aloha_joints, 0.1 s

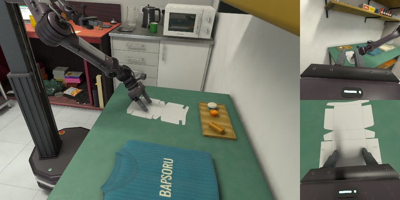R joints 26 33 -69 60 4 -41 91, 555 -298 16, 57 -27 -78, -43 -90 0, 70. L joints -54 57 -9 128 6 30 24, 319 123 342, 64 -77 0, -77 -64 0, 24. Torso joints 944. Base. Camera 398 -1103 568, 17 83 -53, 98 -18 4
[-0.951, 1.003, -0.150, 2.237, 0.100, 0.532, 0.422, 0.22, 0.461, 0.571, -1.202, 1.049, 0.063, -0.713, 1.580, 0.64, 0.944, 0.000, 0.000, 0.000]

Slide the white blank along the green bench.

[-0.949, 1.003, -0.150, 2.238, 0.099, 0.530, 0.423, 0.22, 0.407, 0.619, -1.230, 1.148, 0.115, -0.739, 1.566, 0.64, 0.944, 0.000, 0.000, 0.000]
